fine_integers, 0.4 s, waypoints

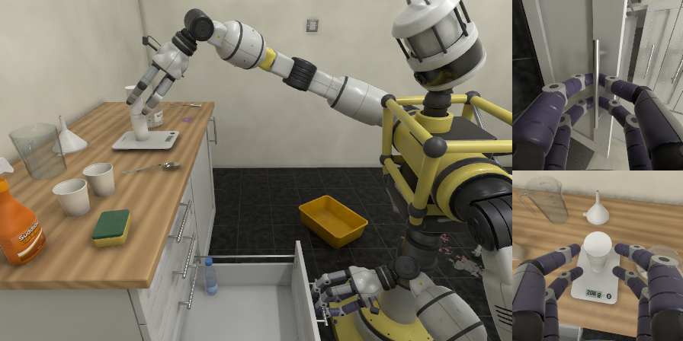R 1091 -70 884, 65 18 -73, 28 -96 1, 73, tips 30 -49 235, 29 50 235, -29 48 235, -29 -48 235. L 404 198 219, 88 11 -47, 46 6 88, 0, tips 30 6 232, 29 -12 237, -29 -9 235, -29 9 233. Camera 561 958 1188, 9 -87 -48, -99 -11 0
109082,-7006,88364,-28102,-4015,-11010,7302,2979,-4900,23495,2948,4962,23500,-2948,4824,23482,-2948,-4828,23457,40398,19811,21870,14768,16672,10032,0,2952,624,23204,2948,-1164,23654,-2948,-941,23514,-2948,888,23261

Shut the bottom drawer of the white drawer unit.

104648,-8233,92298,-28107,-4015,-10981,7262,2979,-4883,23495,2948,4928,23492,-2948,4855,23480,-2948,-4801,23461,40306,19786,21803,14737,16699,10022,0,2951,-1704,21960,2948,3390,20960,-2948,3291,21089,-2948,-2759,21235
